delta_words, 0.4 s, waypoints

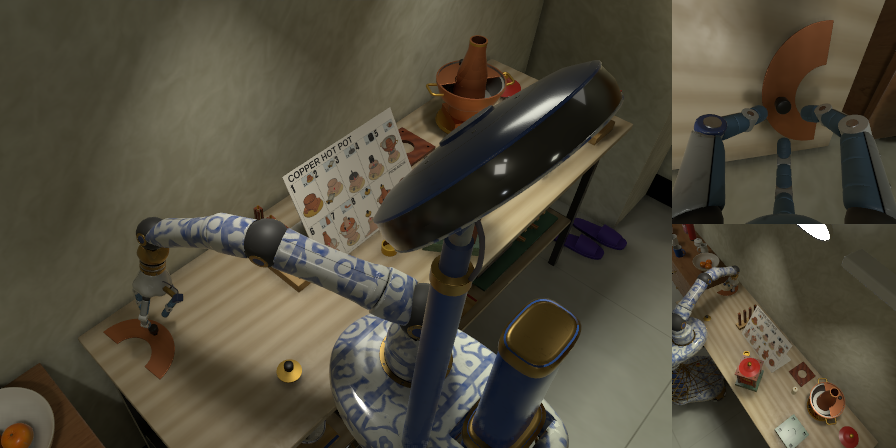R -457 1266 869, -18 96 -21, -91 -24 -34, 44, tips 0 -30 146, 26 15 146, -26 15 146. Base. Camera 1339, 0 73 68, 100 0 0

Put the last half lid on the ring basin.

R left 4 down 28 near 6 tipaway 0 close 8t500505500i497498500m504498500 B500500500
